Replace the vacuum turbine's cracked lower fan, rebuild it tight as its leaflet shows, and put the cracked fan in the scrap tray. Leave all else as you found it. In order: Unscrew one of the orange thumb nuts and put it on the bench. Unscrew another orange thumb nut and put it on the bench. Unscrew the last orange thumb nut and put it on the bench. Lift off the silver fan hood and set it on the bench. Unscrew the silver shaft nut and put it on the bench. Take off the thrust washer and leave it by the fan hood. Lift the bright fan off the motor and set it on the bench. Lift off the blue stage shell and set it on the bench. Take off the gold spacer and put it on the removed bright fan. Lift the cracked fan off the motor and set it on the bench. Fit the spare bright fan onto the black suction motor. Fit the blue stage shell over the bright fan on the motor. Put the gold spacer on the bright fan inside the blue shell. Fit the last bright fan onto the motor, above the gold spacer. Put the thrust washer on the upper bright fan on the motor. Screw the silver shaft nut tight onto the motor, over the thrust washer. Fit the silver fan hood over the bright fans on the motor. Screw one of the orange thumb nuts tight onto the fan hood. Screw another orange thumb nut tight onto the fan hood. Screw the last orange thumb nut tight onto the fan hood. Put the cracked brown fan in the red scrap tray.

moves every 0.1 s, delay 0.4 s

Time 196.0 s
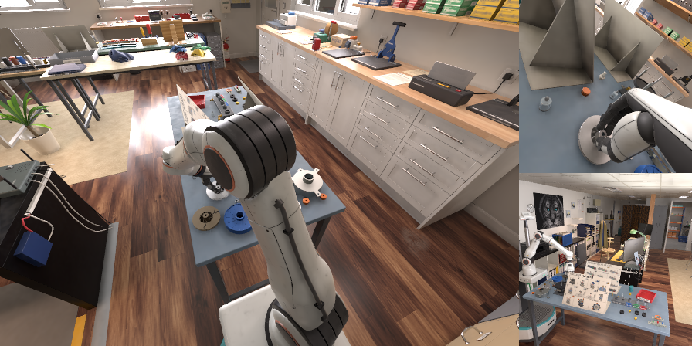C545 R453665393500600500560500580010t521550676i534581678m509581678r486557589l470556580e496543302 E478545

hold
Rt503521493r499501496l500501497
hold
hold
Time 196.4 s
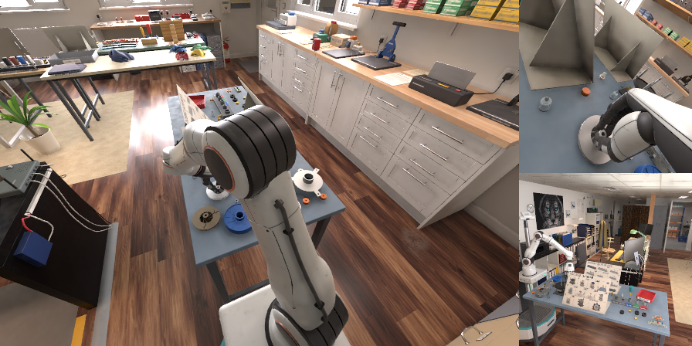C545 R453665393500600500560500580010t521550676i534581678m509581678r486558584l470558576e496543302 E478545

Rm500491496r500502499l500501499
hold
hold
R501489499r499502499
